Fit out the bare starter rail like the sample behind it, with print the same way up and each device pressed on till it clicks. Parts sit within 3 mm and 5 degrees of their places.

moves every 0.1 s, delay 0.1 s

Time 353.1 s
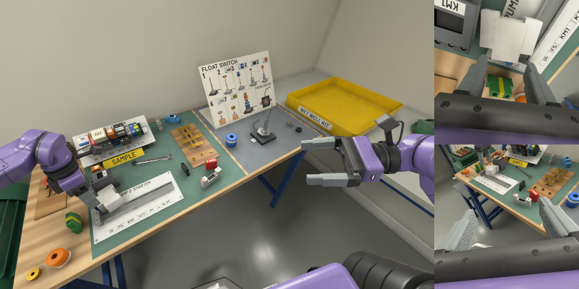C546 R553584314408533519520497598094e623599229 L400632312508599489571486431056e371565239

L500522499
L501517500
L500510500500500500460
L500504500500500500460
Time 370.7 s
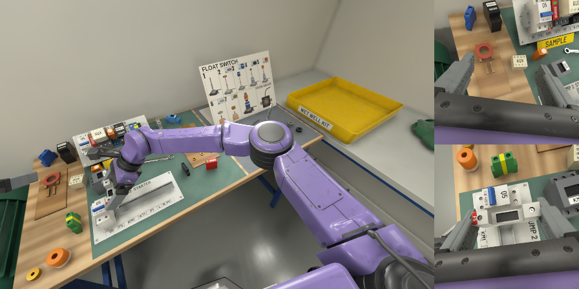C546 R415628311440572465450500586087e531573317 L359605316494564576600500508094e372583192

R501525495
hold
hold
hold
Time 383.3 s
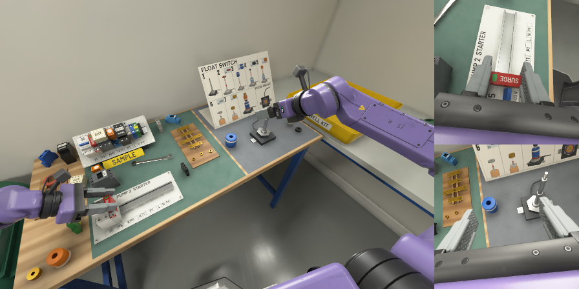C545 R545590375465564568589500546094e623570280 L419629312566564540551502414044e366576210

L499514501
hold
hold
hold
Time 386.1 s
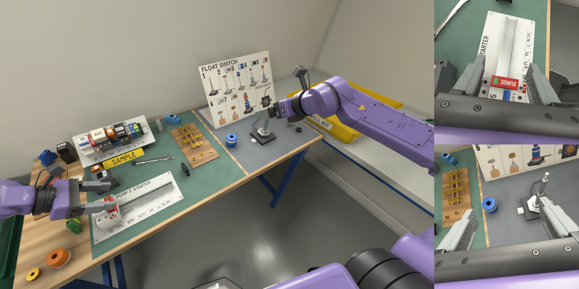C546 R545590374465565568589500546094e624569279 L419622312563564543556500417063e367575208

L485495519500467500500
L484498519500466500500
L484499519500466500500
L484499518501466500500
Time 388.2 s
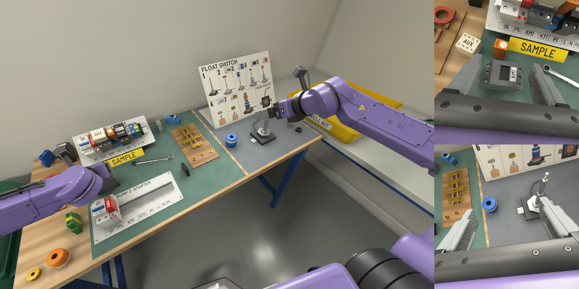C546 R545590374465565568589500546094e624569280 L396623334456564563582500557072e370566236

L495517506499499499500
L498517503
L500512500
L500507499500500500460
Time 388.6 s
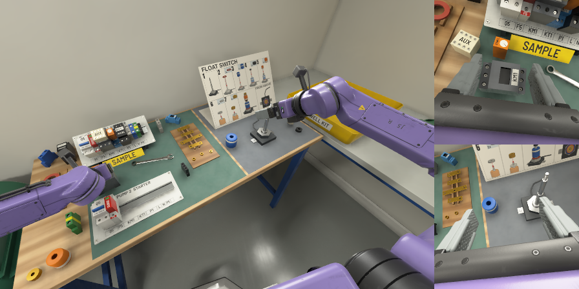C546 R545590374465565568589500546094e624569279 L395628336456565562581500558072e371567238

L500502499500500500460
L500500500500500500460
L500500500500500500490
L501498501500501500490
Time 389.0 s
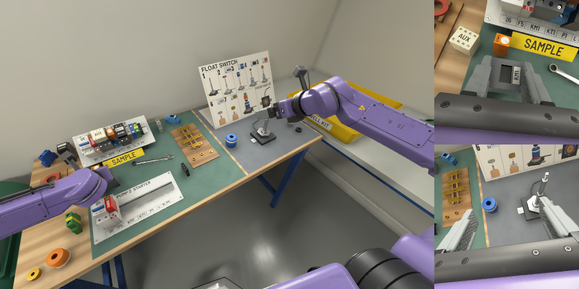C546 R545590374465565568589500546094e624569280 L395630336456565562581500558046e371568239

L502488503500505500490
L505477506500510500500
L509472510500520500500
L513476513500528500500
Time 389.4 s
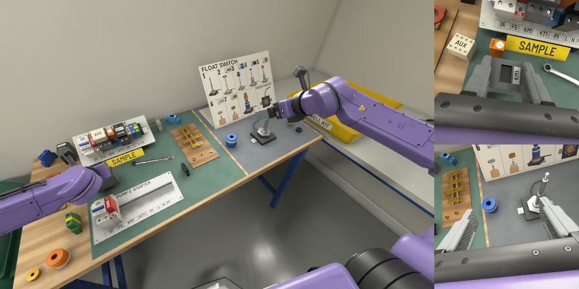C546 R545590374465565568589500546094e624569279 L396625337461565565586500551046e370567237

L515482515501533500500
L516486516501535500500
L517491514501536500500
L518494510501536500500
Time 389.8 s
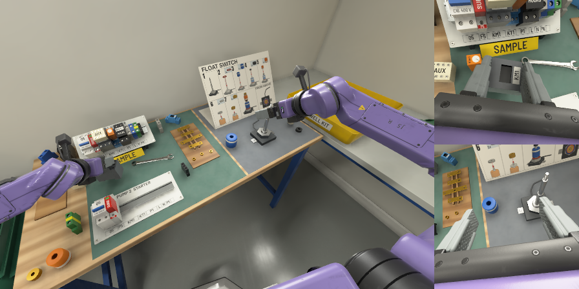C546 R545590374465565568589500546094e624569279 L403619343495565575600500506046e368567228

L521497498501535500500
L523497486501535500500
L526497472501534500500
L529498463501534499500
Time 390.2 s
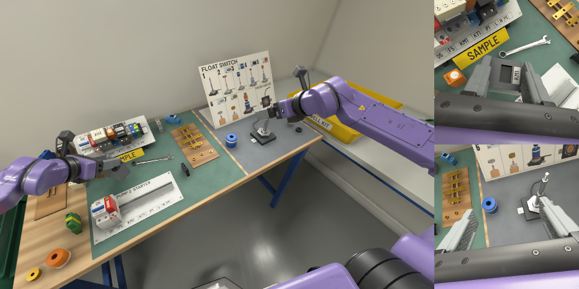C546 R545590374465565568589500546094e624569279 L410619341525565572595500468046e368568225

L531500457500534499500
L531502455500534500500
L529503455500534500500
L527505457500532499500
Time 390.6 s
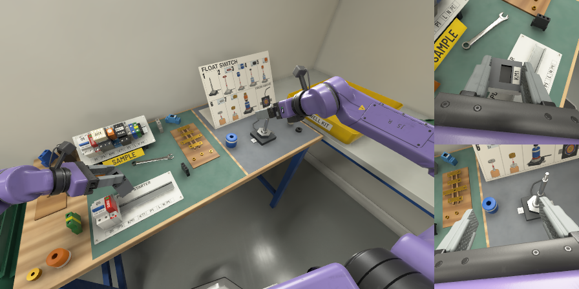C546 R545590374465565568589500546094e624569279 L420619326552565555573500432046e367571217

L518512467500523499500
L509518479500514499500
L502516490
L500508496
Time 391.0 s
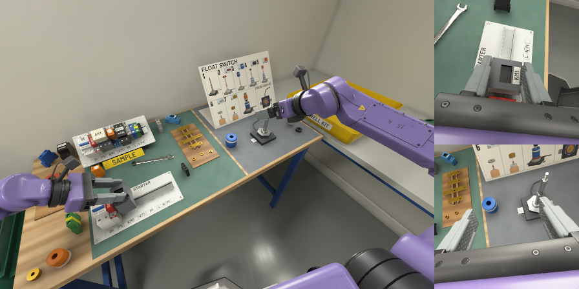C546 R545590374465565568589500546094e624569280 L426624316566564540552499415046e367573215

hold
hold
hold
L496501497501500501500
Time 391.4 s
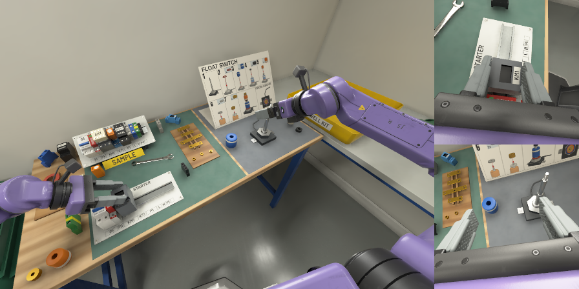C546 R545590374465565568589500546094e624569279 L426625315566564539552499414046e367574214

L492503495
L493504495
L496504497
L498506499
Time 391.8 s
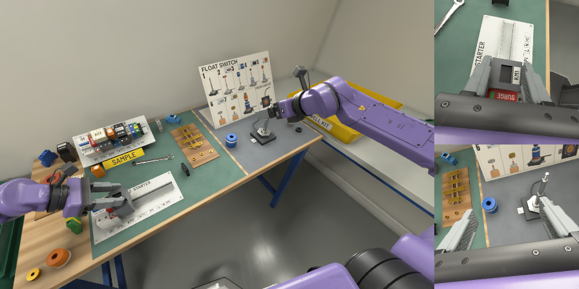C546 R545590374465565568589500546094e624569279 L424626314566564540551501414046e367574213

L498508499
L498507499
hold
hold
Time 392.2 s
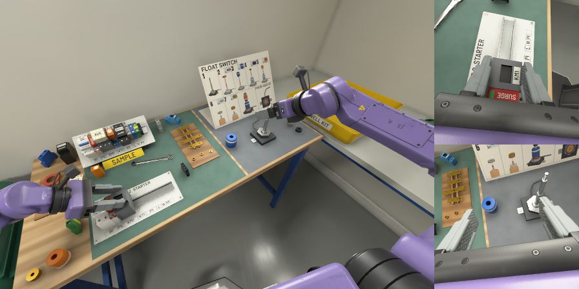C546 R545590374465565568589500546094e624569279 L424628314566564540551500414046e366575213

L498504499
L497507499
L497510499
L497513499
hold
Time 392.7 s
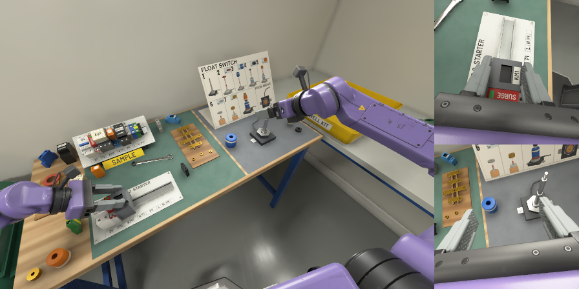C546 R545590374465564568589500546094e623570280 L424629314566564540551501414046e366575214

hold
hold
hold
L498507499
L499502499
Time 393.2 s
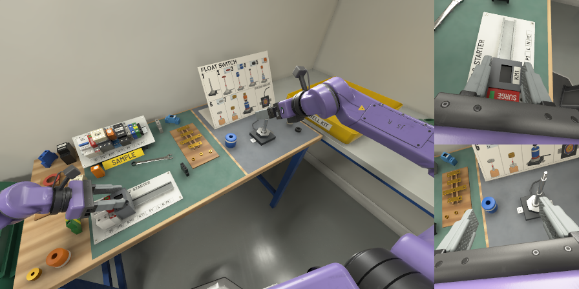C546 R545590374465564568589500546094e623570280 L424629314566563540551501414046e366575214

L499499499
L499498499
L499497499
hold
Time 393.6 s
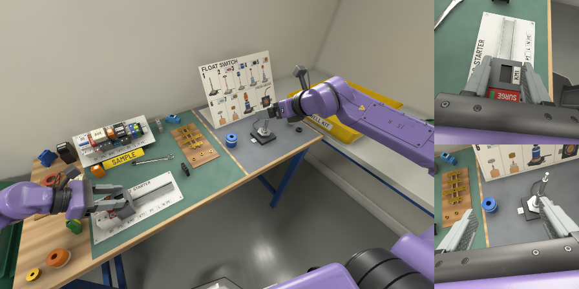C546 R545590374465565568589500546094e624569279 L425629314566563540551501414046e367575213

hold
L500499499500500500500
hold
hold
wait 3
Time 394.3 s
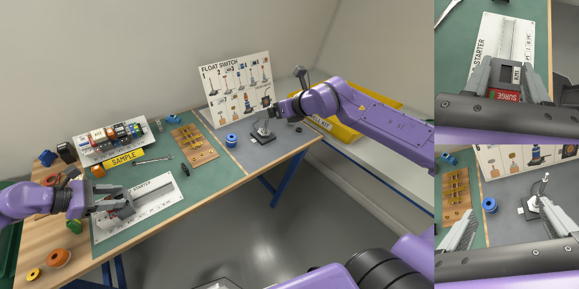C546 R545590374465565568589500546094e624569279 L425629314566564540551501414046e367575213

hold
hold
L500500500500500500518
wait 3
L500497500
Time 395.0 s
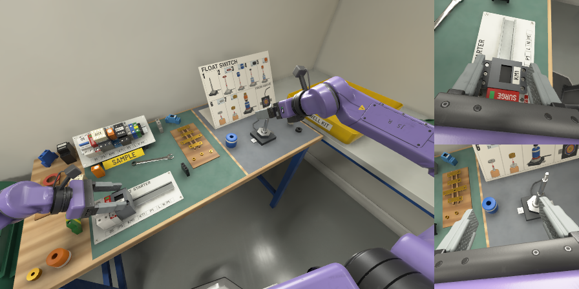C546 R545590374465565568589500546094e624569280 L425629314566564540551501414064e367575214

L500483499
L500466499
L500448500
L500438500
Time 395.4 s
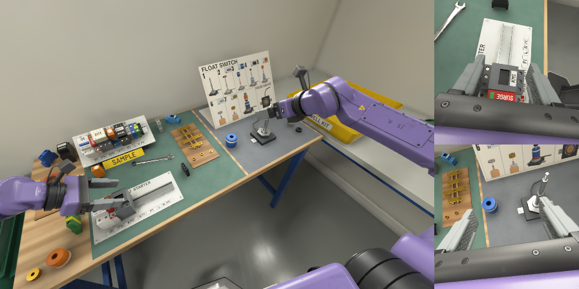C546 R545590374465565568589500546094e624569279 L424621314566564540551501414064e367574212

L501436500
L501445500
L501466500
hold
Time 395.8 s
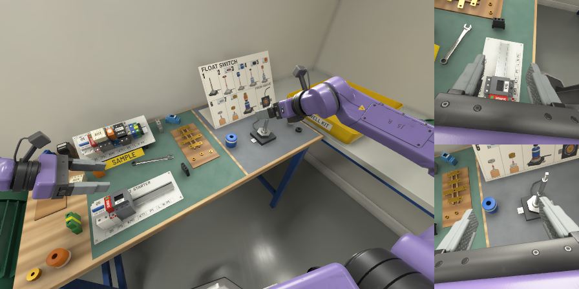C546 R545590374465565568589500546094e624569280 L425599314566564540551501414064e367571211

L500497500
hold
hold
B500500502
B500500513
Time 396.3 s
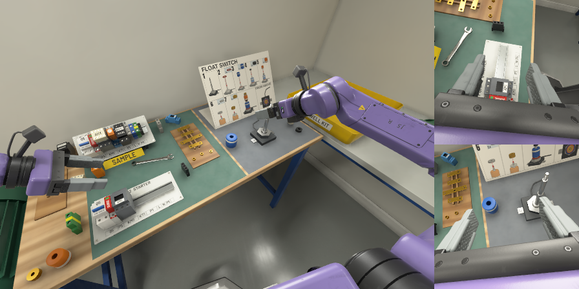C546 R545590374465565568589500546094e624569279 L425597314566564540551501414064e367570211

B500500530
R498500500 L498501499 B500500545
B500500549
B500500540
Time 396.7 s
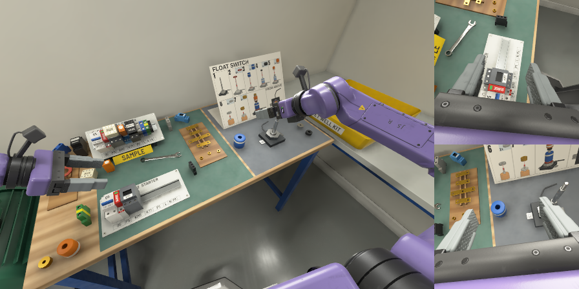C546 R545590374465564568589500546094e623569279 L424597314566564540551501414064e366570211

B501500522
B506500507
R503501500 L503499501 B517500505
B532500513
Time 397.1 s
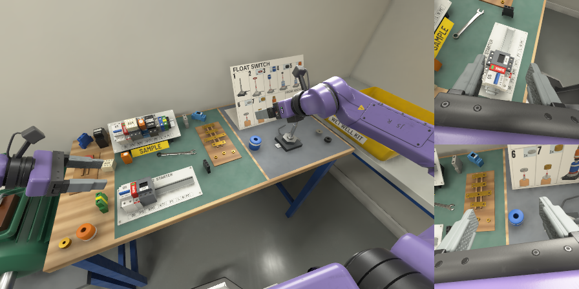C545 R545590375465564568589500546094e624569281 L424597314566564540551501414064e367571212

B546501524
R496502506 B555502530
B559503531
R499500501 B559503529
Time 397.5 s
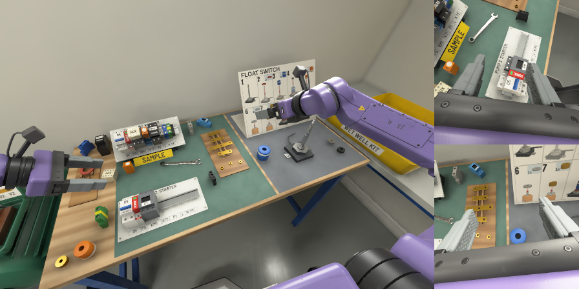C546 R545590374465564568589500546094e624570280 L424597314566564540551501414064e367570211

B554503525
B545502519
B532502514
R502498496 B517502508
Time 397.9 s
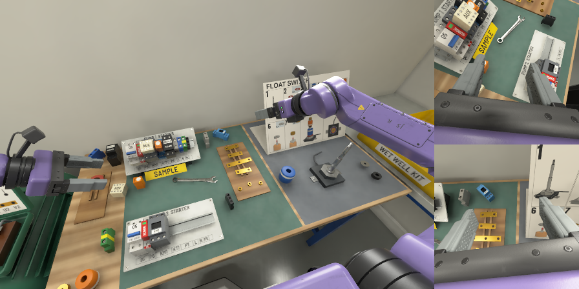C546 R545590374465565568589500546094e624569279 L425598314566564540551500414064e367570210

R502497495
hold
hold
hold
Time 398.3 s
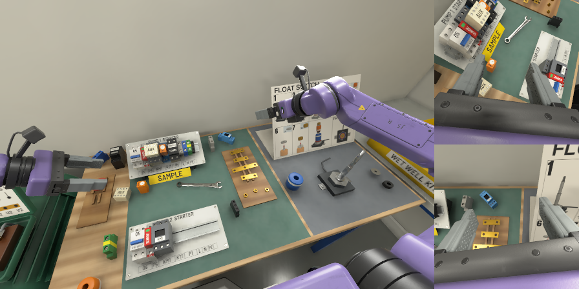C546 R545590374465565568589500546094e624569280 L425597314566564540551501414064e367570212

hold
hold
hold
R500501498499501500472 L499497499500499500500 B500500500
